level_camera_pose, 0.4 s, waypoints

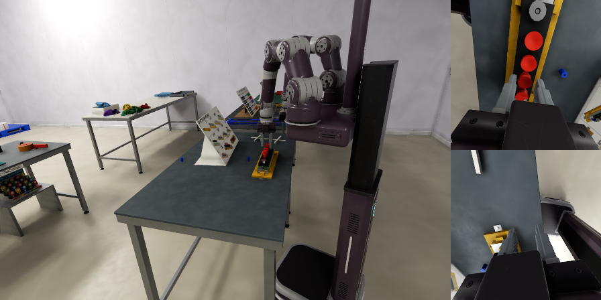R 349 446 1368, 0 100 0, 95 0 -31, 34. L 197 454 1209, 0 100 1, -95 -1 31, 34. Base. Camera 569, -3 36 93, 100 7 0
R587612592500600500595500469034 L549613552500600501405499531034 B500500500

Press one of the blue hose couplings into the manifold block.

L538608544500600501405499532034
